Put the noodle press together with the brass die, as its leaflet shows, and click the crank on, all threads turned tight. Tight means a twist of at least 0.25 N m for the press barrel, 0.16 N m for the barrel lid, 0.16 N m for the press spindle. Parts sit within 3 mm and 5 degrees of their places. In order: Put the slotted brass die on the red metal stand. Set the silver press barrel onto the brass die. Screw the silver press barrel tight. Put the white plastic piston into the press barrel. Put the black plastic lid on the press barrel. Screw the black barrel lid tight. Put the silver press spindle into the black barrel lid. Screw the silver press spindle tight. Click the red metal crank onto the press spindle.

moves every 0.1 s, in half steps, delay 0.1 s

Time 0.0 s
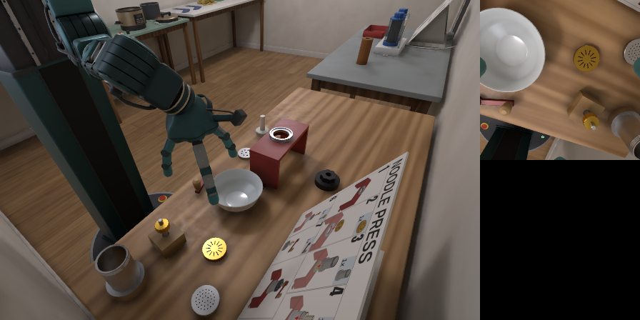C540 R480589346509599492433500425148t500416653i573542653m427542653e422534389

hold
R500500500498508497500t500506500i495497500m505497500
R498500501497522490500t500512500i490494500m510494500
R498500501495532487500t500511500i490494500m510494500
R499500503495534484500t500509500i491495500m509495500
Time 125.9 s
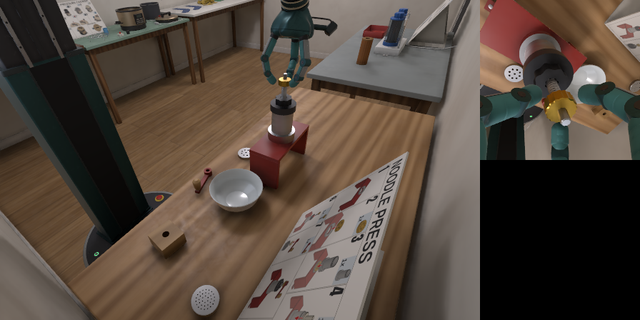C540 R527564402493596472476471407041t500471652i525515652m475514652e462492410

R496500501501388502500
R496500498501388502500
R496500498500388500500
R496500498500388500500
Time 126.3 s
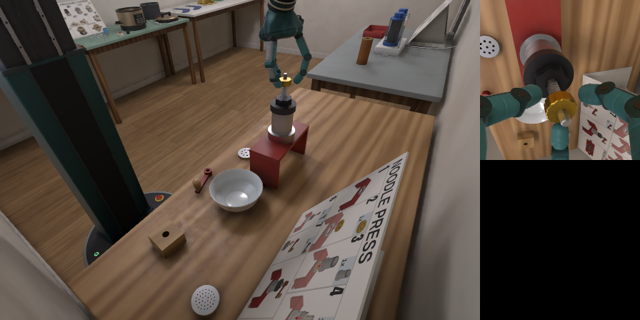C540 R527564402516596476554471421041t500471652i525515652m475514652e462492410

R498500497500390500500
R498498497500390500500
R498498497498388501500
R501500497498388501500
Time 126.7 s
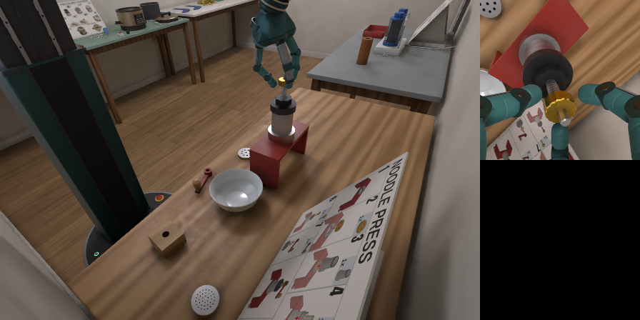C540 R526564401528596493593471478041t500471652i525515652m475514652e462492410

R502500499500388500500
R501500497500388500500
R501500497500388500500
R503500498500388500500
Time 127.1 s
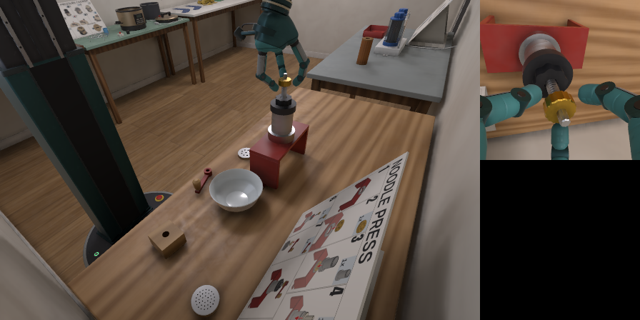C540 R527564401524596517578471555041t500471652i525515652m475514652e462492410

R504500499498388501500
R504500499498388501500
R506500501500390500500
R504500502500390500500
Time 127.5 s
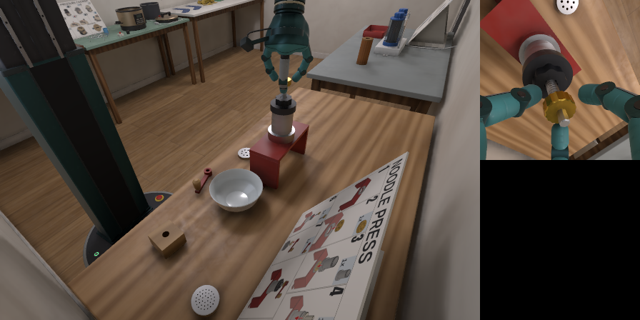C540 R527564401503596528510471595041t500471652i525515652m475514652e463491410

R504500502499388498500
R503500501501388497500
R501500502500388500500
R501500502500396500500
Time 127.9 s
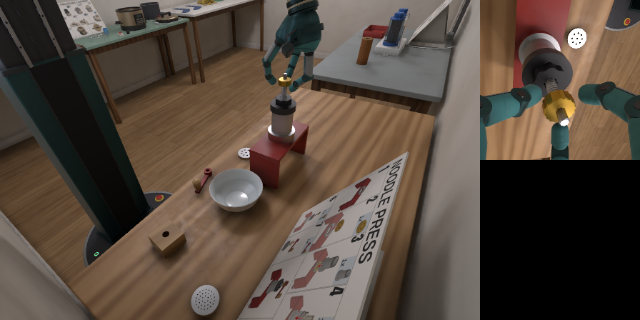C540 R527564401478596519428471563041t500471652i525515652m475514652e462492410

R503500501500436500500
R502500499500478500500
hold
hold
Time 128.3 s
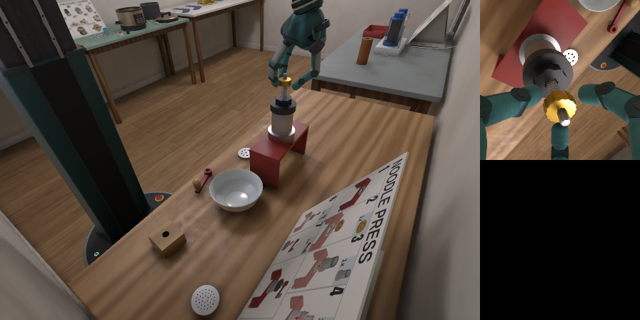C540 R527564401474596512413471540041t500471652i525515652m475514652e463491410

hold
hold
R500502500
hold
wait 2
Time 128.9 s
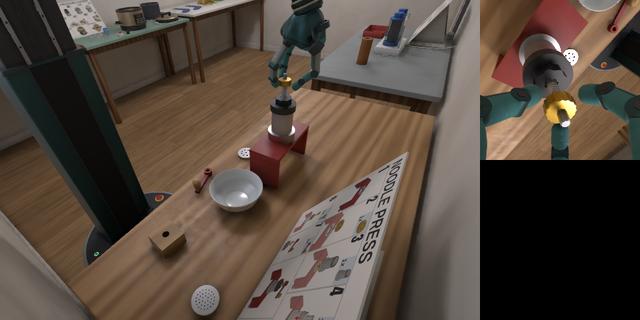C540 R527564401474596512413471541041t500471652i525515652m475514652e463491410

Rt500504500i496498500m504498500
hold
Rt500504500i496497500m504498500
Rt500504500i496497500m504498500
Rt500504500i496498500m504498500
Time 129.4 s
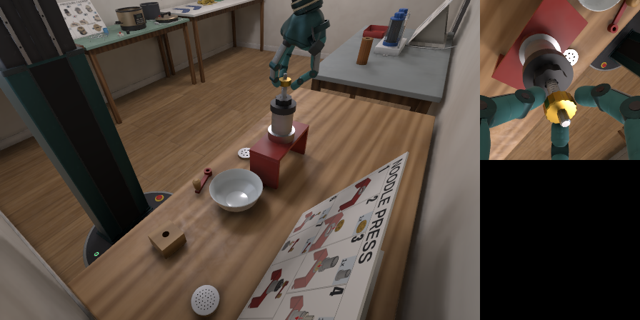C540 R527564401474596512413471541033t500475652i521512652m479512652e463491410

Rt500499500i495497500m504498500
Rt500504499i495497498m505497498
Rt500513494i484491491m516491491
Rt500522490i474485484m525485484
Rt500524488i472484481m528484481
R499500498500524500500m527484482
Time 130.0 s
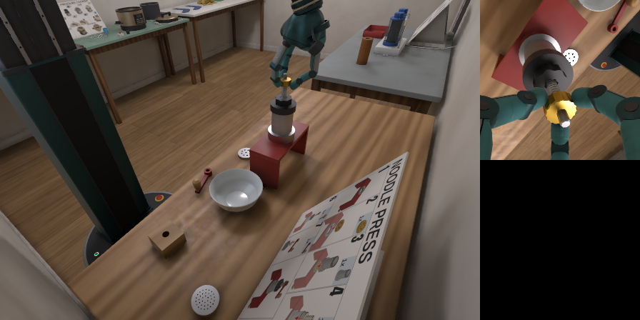C540 R527564401474596512413471541027t500478652i519511652m482510652e463491410

R496500498500568500500
R495500496500600500500
R495500496500608500500
R493498497500610500500
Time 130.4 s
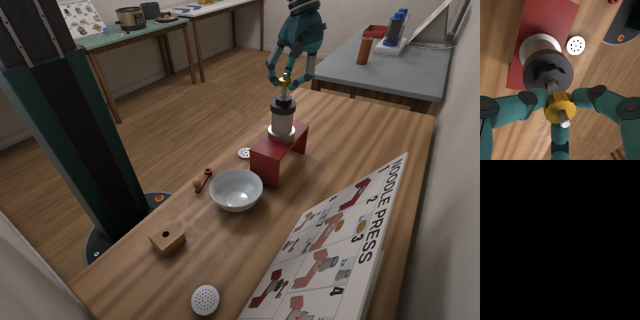C540 R527565401485596524447471580026t500478652i518511652m482510652e462492410

R493498500500610500500
R493500500501610502500
R494500502501610502500
R494498502501610502500
